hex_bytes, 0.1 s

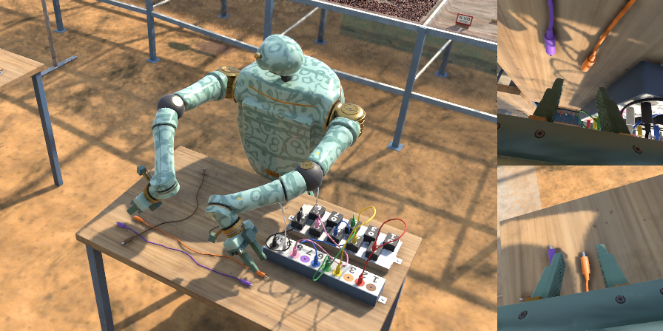R -328 1280 1434, -54 77 34, 53 0 85, 44. L 78 1282 1199, 57 76 -30, 46 0 89, 44. Base. Camera 1341, 2 61 80, 100 -4 0

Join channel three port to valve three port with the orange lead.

7EC8028057F680180A9AB8108098158017F0800988800800800
